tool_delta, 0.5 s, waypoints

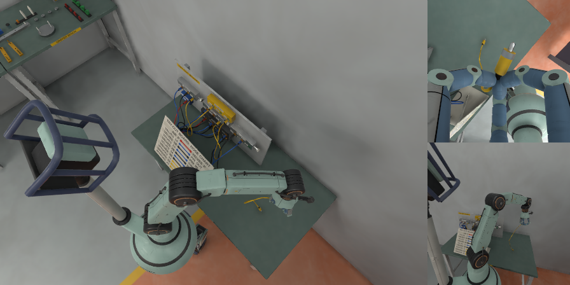R 256 1080 225, 7 100 -7, -66 -1 -75, 0, tips 0 -12 132, 9 5 132, 0 1 133. Base. Camera 2278, -2 90 43, 100 2 0

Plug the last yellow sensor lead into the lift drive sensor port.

R491525682495485511499t500510493i487493489m514491486
